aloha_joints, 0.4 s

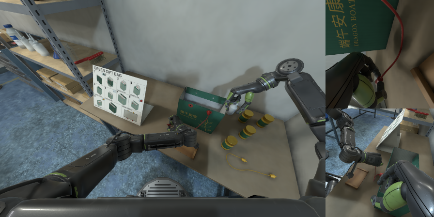R joints 51 60 -32 83 114 -101 -32, 411 -321 1031, -43 21 -88, 44 90 0, 15, tips 15 26 124, 15 68 125, 6 44 74, -10 40 66, -21 40 60. L joints 44 -5 -85 80 -13 -102 38, 459 -39 819, 29 67 -68, -92 39 0, 2, tips 18 -34 106, 18 -59 108, 7 -44 64, -10 -41 57, -22 -41 52. Torso joints 447. Base. Head 0 50. Camera 100 -4 1412, 64 0 -77, 0 -100 0
[0.770, -0.085, -1.491, 1.399, -0.226, -1.772, 0.656, 0.02, 0.018, -0.034, 0.106, 0.018, -0.059, 0.108, 0.007, -0.044, 0.064, -0.010, -0.041, 0.057, -0.022, -0.041, 0.052, 0.883, 1.046, -0.565, 1.453, 1.990, -1.757, -0.558, 0.16, 0.015, 0.026, 0.124, 0.015, 0.068, 0.125, 0.006, 0.044, 0.074, -0.010, 0.040, 0.066, -0.021, 0.040, 0.060, 0.447, 0.000, 0.000, 0.000, -0.001, 0.871]

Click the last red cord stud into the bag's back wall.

[0.928, -0.019, -1.497, 1.653, -0.068, -1.870, 0.609, 0.00, 0.018, -0.041, 0.103, 0.019, -0.052, 0.105, 0.007, -0.045, 0.062, -0.010, -0.043, 0.055, -0.022, -0.042, 0.051, 0.954, 0.935, -0.610, 1.385, 1.950, -1.767, -0.503, 0.15, 0.016, 0.026, 0.125, 0.015, 0.068, 0.125, 0.006, 0.044, 0.074, -0.010, 0.040, 0.066, -0.021, 0.040, 0.060, 0.447, 0.000, 0.000, 0.000, 0.000, 0.871]
